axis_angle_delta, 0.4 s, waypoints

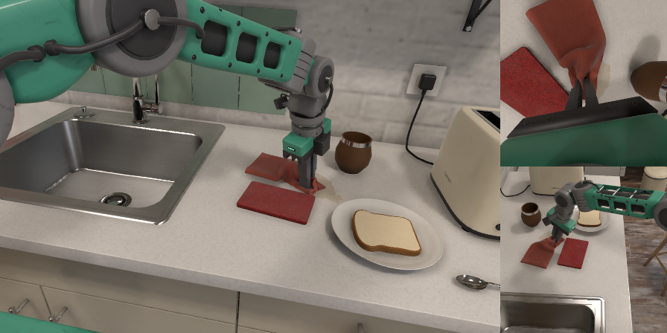R 628 -331 21, 22 -13 -97, 83 -49 26, 9. Camera -33 -292 418, 86 12 -50, 17 -98 6

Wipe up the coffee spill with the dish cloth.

position: -3.2 -4.8 -0.2; rotation: 0.13 0.94 0.32 0.4; gripper: 0.5
